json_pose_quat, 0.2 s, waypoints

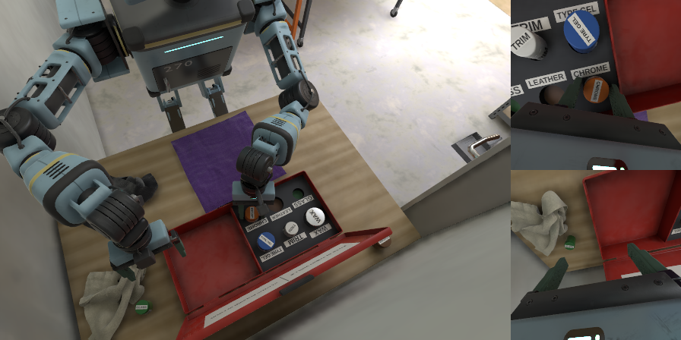R 663 -287 997, 27 1 -96, -3 100 1, 110. L 616 -19 888, 28 -12 -95, -40 -92 0, 51. Base. Camera 837 -153 1690, -39 23 -89, 42 91 5
{"right": {"position": [0.663, -0.287, 0.997], "rotation": [0.136, -0.013, 0.991, 0.005], "gripper": 0.110}, "left": {"position": [0.616, -0.019, 0.888], "rotation": [0.031, 0.967, -0.204, 0.150], "gripper": 0.051}, "base": [0.000, 0.000, 0.000]}

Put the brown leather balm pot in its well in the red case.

{"left": {"position": [0.613, -0.018, 0.898]}}
